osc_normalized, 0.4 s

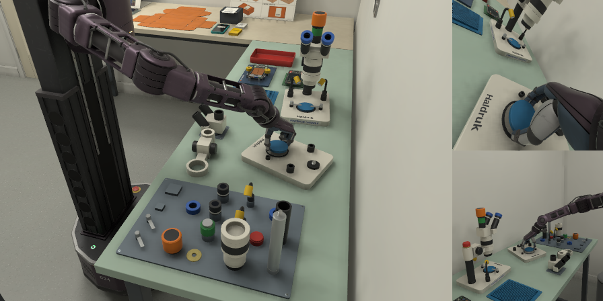R 632 -82 40, 0 0 -100, 70 71 0, 53, tips 13 7 104, 20 72 105, 5 73 105, -9 36 47, -18 35 43. Base. Camera 732 -965 651, -23 78 -59, 96 28 0

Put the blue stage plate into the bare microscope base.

[-0.009, -0.003, -0.027, -0.155, -0.140, 0.000, 0.05, 0.000, 0.000, 0.000, 0.000, 0.000, 0.000, 0.000, 0.000, 0.000, 0.000, 0.000, 0.000, 0.000, 0.000, 0.000, 0.000, 0.000, 0.000]
